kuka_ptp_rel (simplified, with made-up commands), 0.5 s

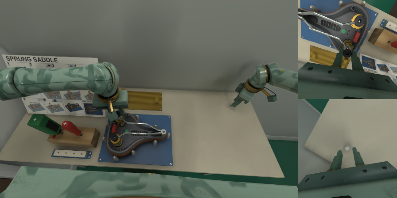R joints 75 49 -101 60 -108 71 -63, 517 -430 38, 0 2 -100, -82 58 1, 33. L joints 72 42 -87 122 103 -107 122, 360 147 146, 0 0 -100, -13 99 0, 26. Torso joints 378. Base. Camera 123 4 614, 56 4 -83, 6 -100 0

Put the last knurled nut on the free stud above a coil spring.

R: PTP_REL {A1 -0.03, A2 -0.09, A3 0.01, A4 -0.18, A5 0.05, A6 0.02, A7 -0.10}
L: PTP_REL {A1 -2.76, A2 -0.09, A3 -0.22, A4 -1.53, A5 -4.08, A6 2.08, A7 -1.69}
L: GRIP(17.9)
